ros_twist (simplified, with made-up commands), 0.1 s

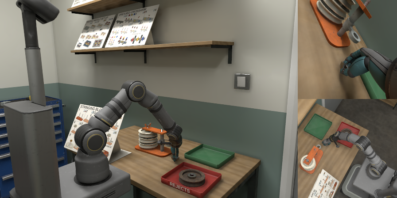R 551 -41 16, 0 0 -100, 87 49 0, 14, tips 13 27 105, 18 52 105, 3 54 106. Base. Camera -412 -765 574, 71 68 -18, 68 -73 -2

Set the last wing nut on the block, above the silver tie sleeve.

twist: {linear: {x: 0.004, y: 0.026, z: 0.124}, angular: {x: 0.01, y: 0.00, z: -0.10}}
gripper: {position: 0.000}
thumb: {thumb_x: 0.000, thumb_y: 0.000, thumb_z: 0.000}
index: {index_x: 0.000, index_y: 0.000, index_z: 0.000}
middle: {middle_x: 0.000, middle_y: 0.000, middle_z: 0.000}
cmd_vel: {linear: {x: 0.000, y: 0.000}, angular: {z: 0.00}}
